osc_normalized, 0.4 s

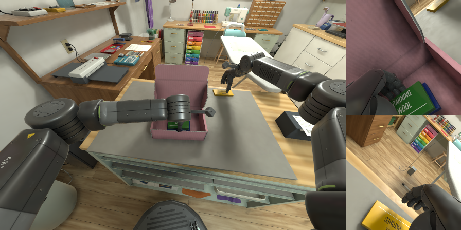R 708 -440 65, 0 0 -100, 99 -16 0, 77, tips 15 1 124, 21 93 126, 4 93 125, -13 93 122, -28 94 107. L 484 -108 41, 0 0 -100, -98 19 0, 53, tips 15 -13 124, 21 -80 125, 4 -81 125, -12 -81 121, -28 -78 109. Base. Head -9 39. Camera 157 -16 467, 66 -12 -74, -16 -99 2

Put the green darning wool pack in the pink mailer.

[-0.004, 0.005, -0.198, 0.000, 0.000, 0.000, -0.52, 0.000, 0.019, 0.000, 0.000, -0.007, 0.000, 0.000, -0.010, 0.000, 0.000, -0.020, 0.000, 0.000, -0.010, 0.002, 0.000, 0.000, 0.000, 0.000, 0.000, 0.000, 0.20, 0.000, 0.000, 0.000, 0.000, 0.000, 0.000, 0.000, 0.000, 0.000, 0.000, 0.000, 0.000, 0.000, 0.000, 0.000, 0.000, 0.000, 0.000, 0.000, 0.000]
